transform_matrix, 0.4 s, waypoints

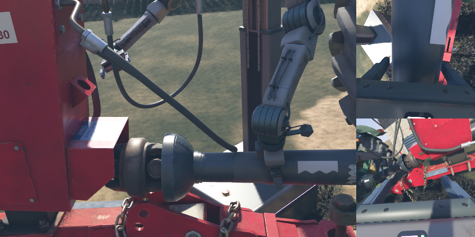R 412 -343 813, 52 85 -7, 78 -50 -38, 110. L 420 497 693, -40 -19 -90, 65 63 -42, 110. Camera 1199 1103 1315, -54 -72 -42, -77 63 -9
right matrix: 0.360 0.778 0.515 0.412 -0.140 -0.501 0.854 -0.343 0.922 -0.379 -0.071 0.813; gripper: 0.110
left matrix: -0.648 0.648 -0.399 0.420 0.751 0.632 -0.192 0.497 0.128 -0.424 -0.896 0.693; gripper: 0.110

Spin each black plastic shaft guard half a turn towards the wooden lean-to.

right matrix: 0.359 0.778 0.515 0.412 -0.140 -0.501 0.854 -0.343 0.923 -0.379 -0.070 0.813
left matrix: -0.704 0.704 -0.089 0.420 0.695 0.710 0.114 0.499 0.143 0.018 -0.990 0.692
